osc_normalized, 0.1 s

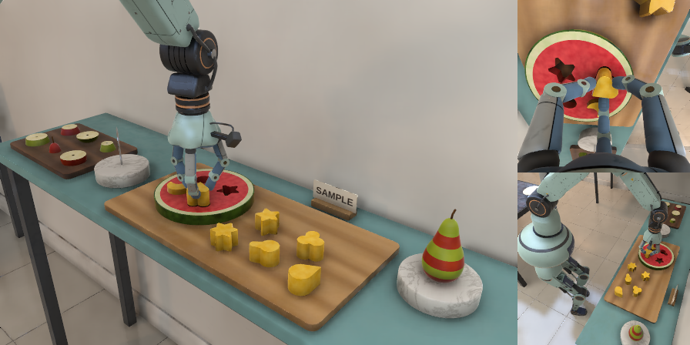R 521 -80 69, 0 0 -100, -66 75 0, 27, tips 0 -21 146, 19 11 146, -18 11 146. Base. Camera -213 -426 489, 86 27 -44, 29 -96 0

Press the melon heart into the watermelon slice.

[-0.005, -0.004, -0.004, 0.000, 0.000, 0.000, 0.84, 0.000, 0.000, 0.000, 0.000, 0.000, 0.000, 0.000, 0.000, 0.000, 0.000, 0.000, 0.000]
